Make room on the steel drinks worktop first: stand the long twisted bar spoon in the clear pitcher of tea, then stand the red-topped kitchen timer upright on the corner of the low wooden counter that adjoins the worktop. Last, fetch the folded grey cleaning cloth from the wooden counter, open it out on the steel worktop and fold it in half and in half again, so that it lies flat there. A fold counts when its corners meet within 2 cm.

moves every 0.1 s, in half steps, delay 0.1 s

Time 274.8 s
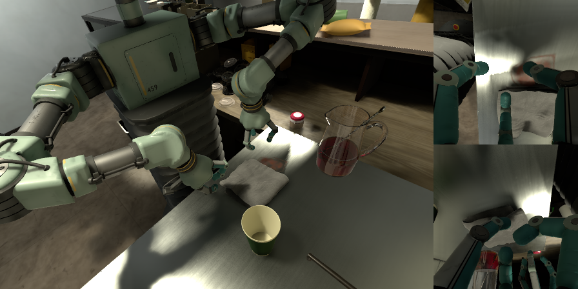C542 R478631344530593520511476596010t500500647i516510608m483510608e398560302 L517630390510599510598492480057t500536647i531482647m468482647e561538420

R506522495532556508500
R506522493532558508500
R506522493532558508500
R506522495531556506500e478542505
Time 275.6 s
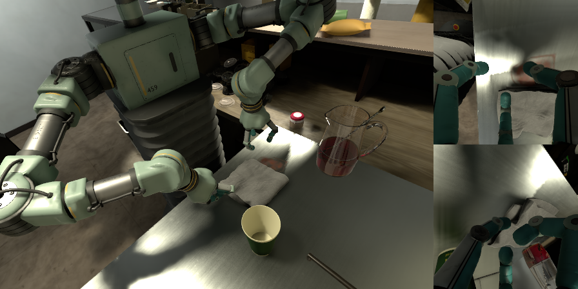C542 R480638342539587530562451562010t500500647i516510608m483510608e392574304 L517630390510599510598492480057t500536647i531482647m468482647e561538420

R513538509
R511532510
R506522508
R502508504
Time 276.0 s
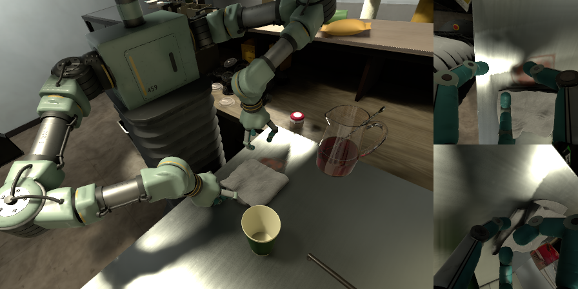C542 R482644343539587531565450557010t500500647i516510608m483510608e393578305 L517630390510599510598492480057t500536647i531482647m468482647e561538420

hold
hold
R502500510
R506502519
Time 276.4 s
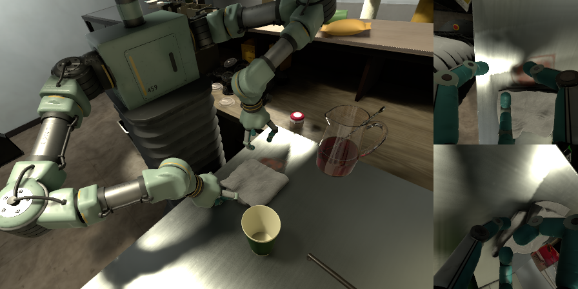C542 R482644344540587531565450557010t500500647i516510608m483510608e393579305 L517630390510599510598492480057t500536647i531482647m468482647e561538420

R511504526
R514502527
R517500523
R520498520
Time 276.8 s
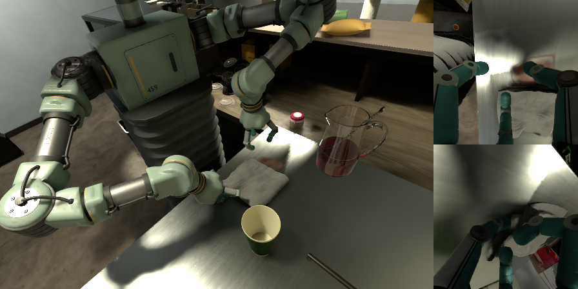C542 R485645347539587531565450557010t500500647i516510608m483510608e397580306 L517630390510599510598492480057t500536647i531482647m468482647e561538420

R522498519
R522498519
R522498521
R522496519
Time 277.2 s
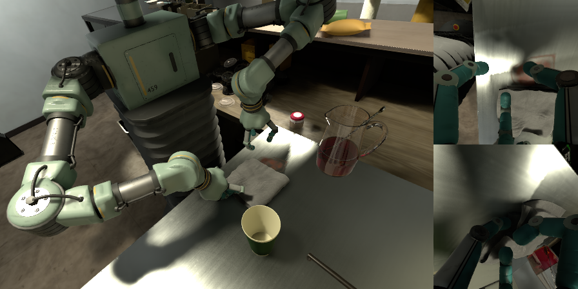C542 R488645350539587531565450557010t500500647i516510608m483510608e401581306 L517630390510599510598492480057t500536647i531482647m468482647e561538420

R515496515
hold
R502498504
hold
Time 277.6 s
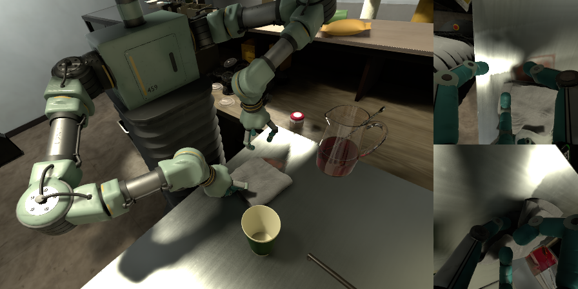C542 R490645352539587531565450557010t500500647i516510608m483510608e403582307 L517630390510599510598492480057t500536647i531482647m468482647e561538420

R498498501
hold
L494502492496494502500t500495500i496502500m505503500
L486508473492488506500
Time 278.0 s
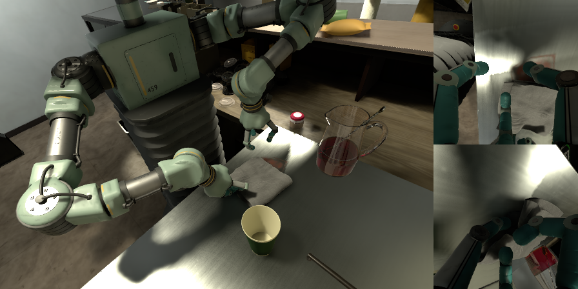C542 R490645351539587531565450557010t500500647i516510608m483510608e403582307 L517630390510599510598492480055t500536647i531482647m469482647e561538420

L477516458486480508500t500495500i496502500m505503500
L472522447483476510500t500496499i495503499m505503499
R496496502 L470524443481474511500t500489497i486508495m514508495
L469526441480474513500t500497499i496502499m504503498
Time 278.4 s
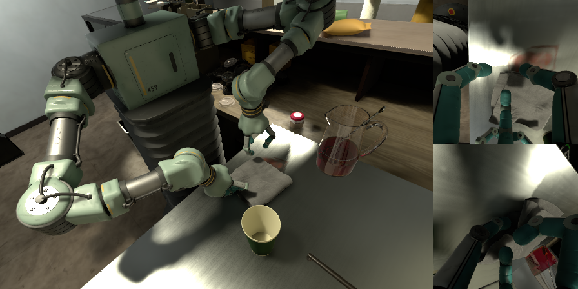C542 R490645351539587531565450557010t500500647i516510608m483510608e403582307 L513634382504600503600496492039t500528646i524486645m476486646e561544418

L473526451483476512500t500502501i502499501m498499501
L479526463488484508500
R499496503 L486526478m495497502
R499494503 L490526487e493522484
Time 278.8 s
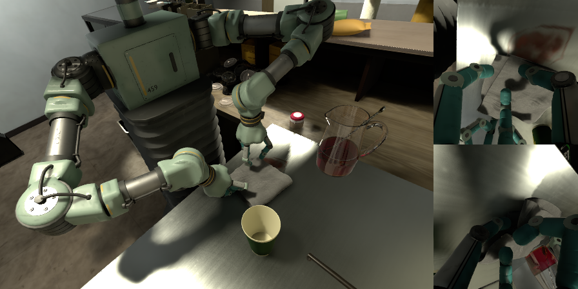C542 R490645351539587531565450557010t500500647i516510608m483510608e403581307 L509638375499600496600501503042t500530646i525486646m475486646e561551416

L494528492e493518485
L496528495
R496496502 L497522497
L497514499
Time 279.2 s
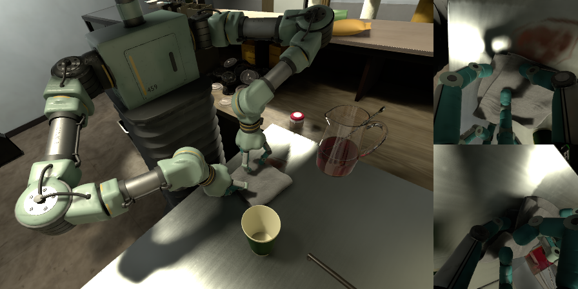C542 R490644351540587531565450557010t500500647i516510608m483510608e403581307 L509643374499600495600501503043t500530647i525485646m475486646e560553414

hold
Lm498499501
hold
Lm497498501
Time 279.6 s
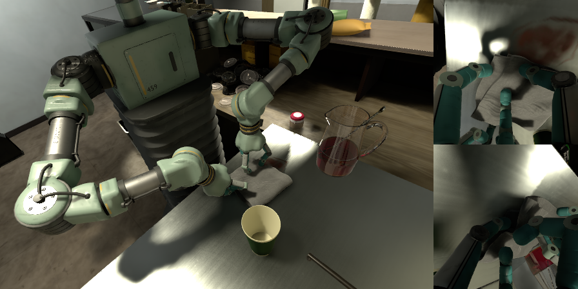C542 R490644352539587531565450557010t500500647i516510608m483510608e403581307 L509643374499600495600501503042t500530646i525485646m476486646e560554414

R501498502
R504498505
R509498509 Lm496498501
R511498510
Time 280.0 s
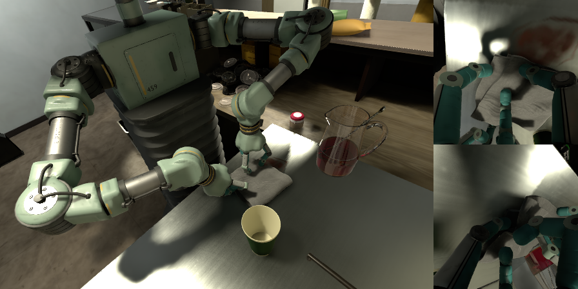C542 R491644352539587531565450557010t500500647i516510608m483510608e404581307 L509643374499600495600501503042t500530646i525485646m475486646e560554414

R512498512e521498502 Lm496498502
R514498511 Lm496497502
R515498513
R515498513 Lm495497502
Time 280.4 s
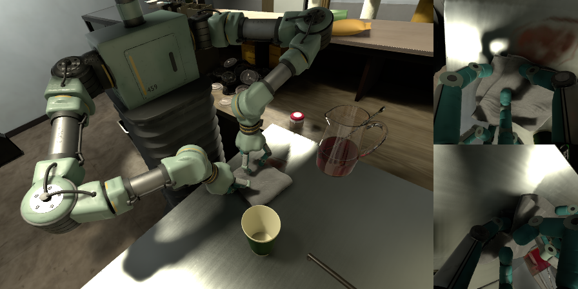C542 R493644354539587531565450557010t500500647i516510608m483510608e406581307 L509643374499600495600501503043t500530646i525485646m475486646e560554414

R512498512 Lt500501501
R509498509
hold
hold
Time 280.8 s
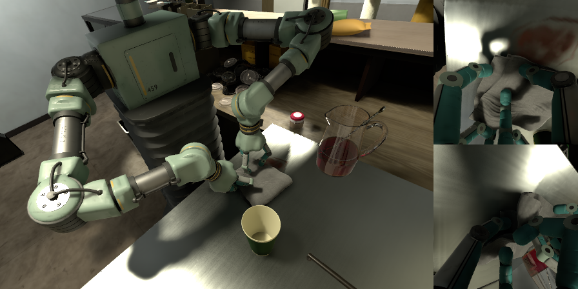C542 R495644355539587531565450557010t500500647i516510608m483510608e409581308 L509643374499600495600501503043t500530647i525485646m475485646e560554414

Rt500499500 Lm495497502
hold
hold
R499498498510500489500
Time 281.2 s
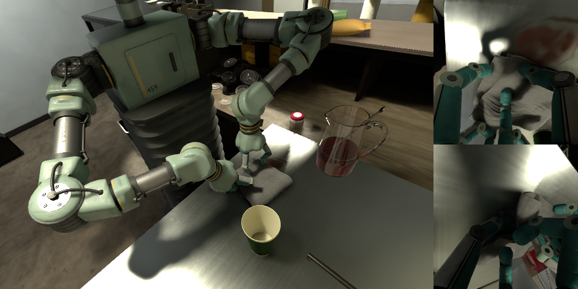C542 R495644355539587531565450557010t500500646i516510608m483510608e409581308 L509643374499600495600501503043t500529647i525485646m474485647e560554414

R500498496518500477500
R501498493525500467500
R503496492526500464500 Lt500502500m495497501
R506496489520500471500t500501500
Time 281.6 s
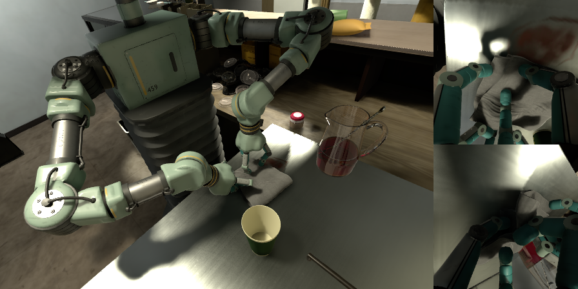C542 R495644354551577540557436551010t500499647i516510608m483510608e400588309 L509643374499600495600501503043t500529647i525485646m474485647e560554414

R509496487513502481500
R516498486 Lt500502501
R518498487505500496500
R518498487
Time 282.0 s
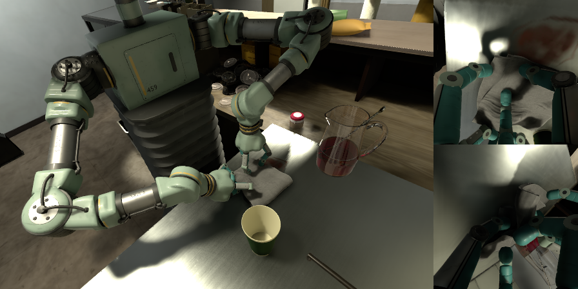C542 R498644352557570544552428547010t500500647i516510608m483510608e397591310 L509643374499600495600501503044t500530646i525485646m474485646e560554414

R517498484
R516498482500500500500
R515498480
R514498483e514492498 Lm496496502
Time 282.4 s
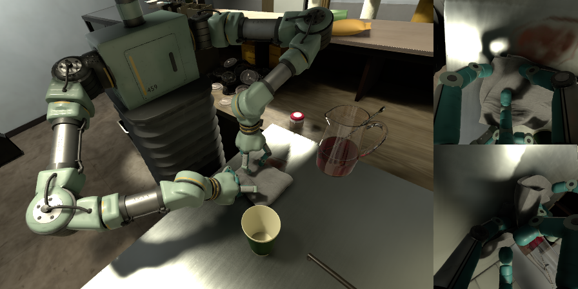C542 R500644349557569545551428547010t500500647i516510608m483510608e399591310 L509643374499600495600501503044t500530647i525485646m473485646e560554414

R514498483
hold
Lt500503501m497496501
hold
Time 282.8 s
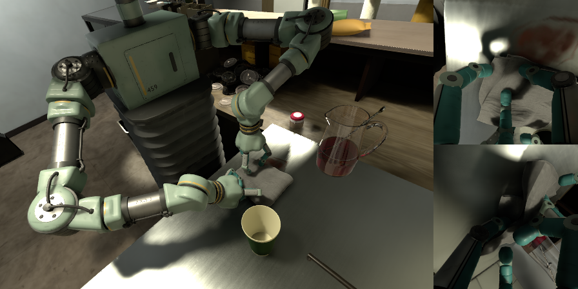C542 R502644347557569545551428547010t500500647i516510608m483510608e401590310 L509643374499600495600501503044t500529647i525485646m473485647e560554414

hold
R501496497t500499500 L495504504
R503494497 L493504508
R505494496 L492502510
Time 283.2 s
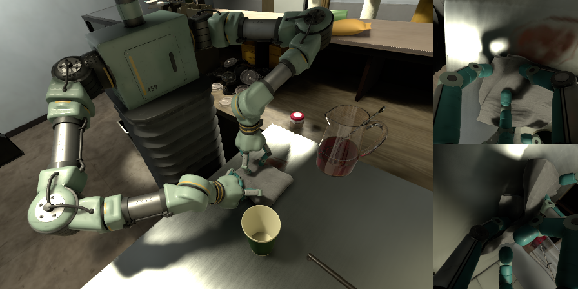C542 R503644347557569544551428547010t500500647i516510608m483510608e401590310 L508643374499600495600501503044t500530647i525485646m473485647e560554414

R505494496 L489502514
R505494496 L490504516501500502500
R505492496 L488504517m499495501
R505492498t500501500 L489504518
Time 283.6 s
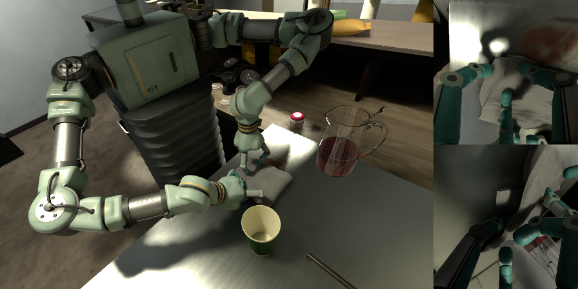C542 R504643346557569544551428547010t500499647i516510608m483510608e401590310 L507643375499600494600501503045t500530647i525485646m472486647e560554414

R505492498 L489504518
R505494498 L490504518m500495501
R505494496 L490504516
R505494496 L490504516m501496501
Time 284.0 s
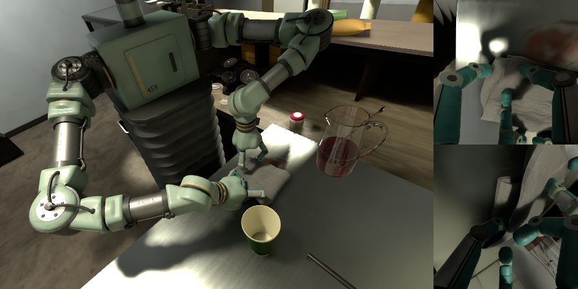C542 R505642345557569544551428547010t500500647i516510608m483510608e402589309 L506643376499600494600501503045t500530647i525485646m472485647e560555414

R505494496 L488504517m502496501
R504494498 Lt500501500
Rt500499500
Lm502497500
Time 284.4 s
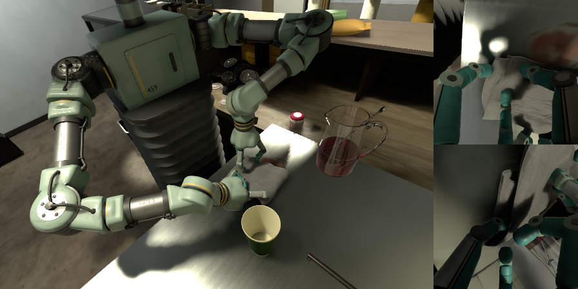C542 R505642344557569544551428547010t500500646i516510608m483510608e403589309 L505643378499600494600501503045t500530646i525485646m472484647e560555414

Lm503497500
Lt500501501
hold
L499502507502500505500
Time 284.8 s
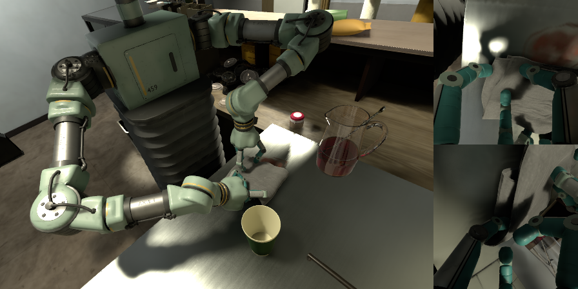C542 R505642344557569544551428547010t500500646i516510608m483510608e403589309 L505643378499600494600501503045t500530647i525485646m473484647e560555414

L501498506500500515500m503498500
Rt500500501 L502496505498502525500
L504494505497502532500m503498500
L506492504498502534500
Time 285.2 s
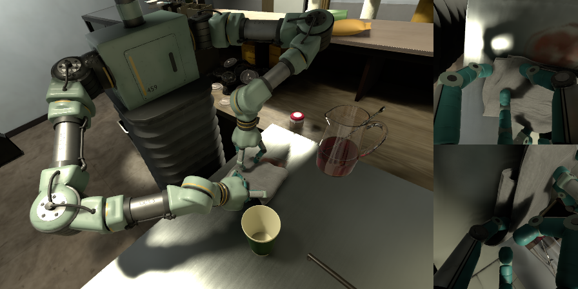C542 R505642344557569544551428547010t500500647i516510608m483510608e403589309 L505642378489599493599511503044t500531647i525485646m475483647e563557420

L506492504498502534500m502500499e525514565
L503494503498500529500t500501500e519510553
L501496502498500521500t500501500m499502499
Lt500501500m498502500
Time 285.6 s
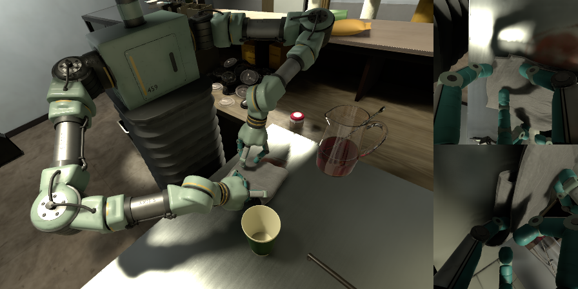C542 R505642344557569544551428547010t500500647i516510608m483510608e403589309 L505641378474596492596526502043t500530647i525485646m477483646e566558429

Rt500500499 Lt500500501
hold
Lm499500500
Lt500501500
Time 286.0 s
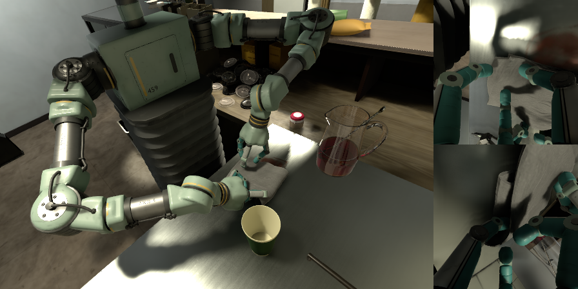C542 R505642344557569544551428547010t500500646i516510608m483510608e403589309 L505641378472596492596528502043t500529647i525485646m475485646e567558430

hold
R502498499497504499500
R507496497497506497500
R511496495495510498500
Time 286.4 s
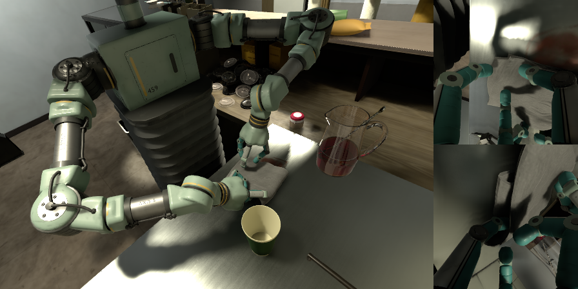C542 R506642344558569543552428546010t500500646i516510608m483510608e403589309 L505641378472596492596528502043t500529646i525485646m474485646e567558430

R515496493497510497500
R515496493495512498500
R515496493494512496500
R515496493494512496500t500500501 Lt500502500
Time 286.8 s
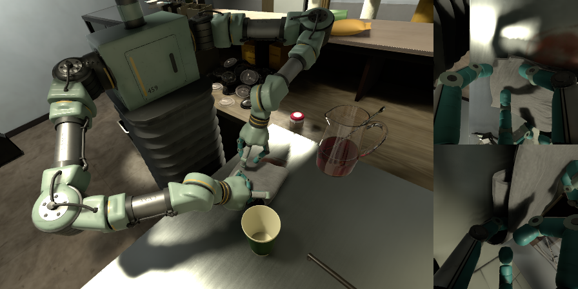C542 R509642342561570538554429545010t500500646i516510608m483510608e404589309 L505641378472596492596528502043t500529646i525485646m474485646e567558430

R513496494495510498500
R508498499497508497500 Lt500502501
R504496500 Lt500502501
hold
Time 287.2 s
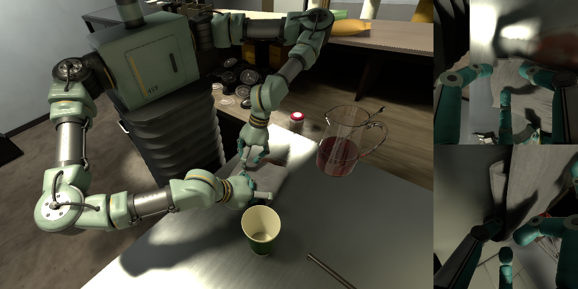C542 R510642341564570533555429544010t500500647i516510608m483510608e404590310 L505641378472596492596528502043t500530646i525485646m474485646e567558430

hold
R498498501
hold
Lt500503501
